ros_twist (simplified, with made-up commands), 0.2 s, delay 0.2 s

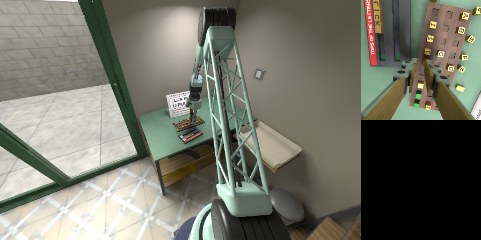R 772 -326 71, -2 1 -100, 100 3 -2, 19. Base. Camera 56 171 804, 68 -35 -64, -46 -89 0

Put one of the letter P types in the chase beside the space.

twist: {linear: {x: 0.049, y: -0.027, z: -0.023}, angular: {x: 0.00, y: 0.00, z: -0.06}}
gripper: {position: 0.019}
cmd_vel: {linear: {x: 0.000, y: 0.000}, angular: {z: 0.00}}
